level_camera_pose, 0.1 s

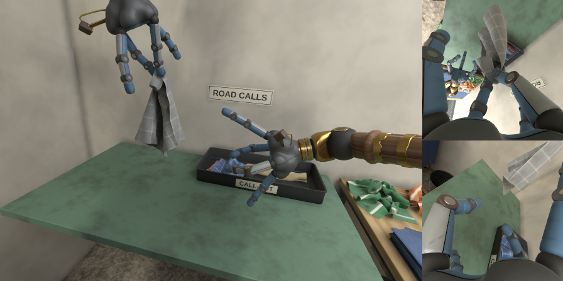R 81 274 548, -91 34 23, 25 0 97, 69, tips 0 -45 179, 146 0 157, 0 44 179, -146 0 158. L -148 35 610, 37 91 21, -86 24 45, 0, tips 0 11 182, 115 0 177, 1 -8 183, -115 0 177. Base. Camera 485, 2 36 93, 100 -6 0
R520569387409534523525500597069t500500500i500500500m500500500r500500500 L463509402537591521414524545000t500500500i500500500m500500500r500500500 B500500500

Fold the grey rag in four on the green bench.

Lt500482490i501500500m498524487r499500500
